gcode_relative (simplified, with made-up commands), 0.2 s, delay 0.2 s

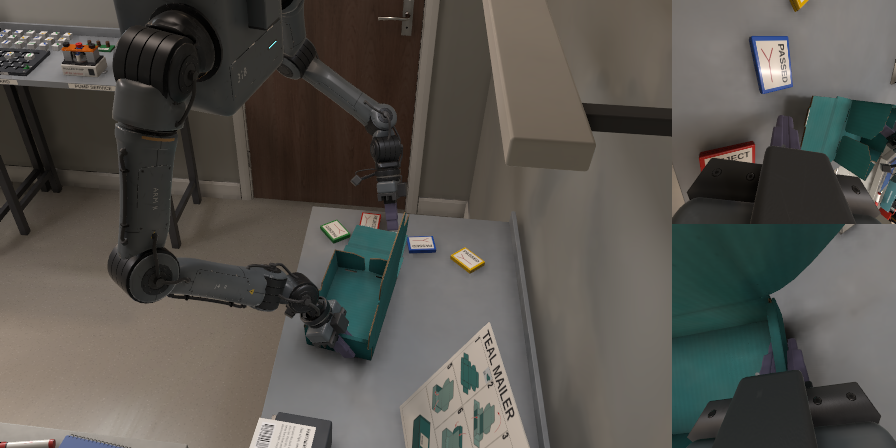R 316 -116 23, 50 15 -85, 2 -99 -16, 13. L 304 296 57, 28 -47 -84, 3 -87 50, 0. Base. Camera 590 -1003 1169, -25 72 -64, 94 33 0

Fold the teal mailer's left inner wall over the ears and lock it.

T1 G91 G1 X0.0 Y0.0 Z0.0 A0.0 B0.0 C0.0 S0.0
T2 G91 G1 X0.3 Y-17.1 Z-9.0 A-2.4 B0.1 C0.0 S18.0
